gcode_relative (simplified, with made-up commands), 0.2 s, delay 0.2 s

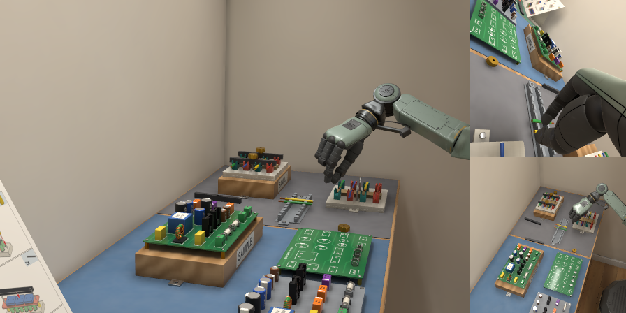R 634 -97 935, 32 8 -95, 49 84 24, 1, tips 20 42 149, 21 70 150, 8 52 90, -13 48 80. Base. Camera 399 1483 1320, 30 -93 -21, -95 -31 2

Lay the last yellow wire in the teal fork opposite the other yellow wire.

G91 G1 X9.0 Y1.3 Z-2.4 A0.6 B0.3 C5.1 S0.3
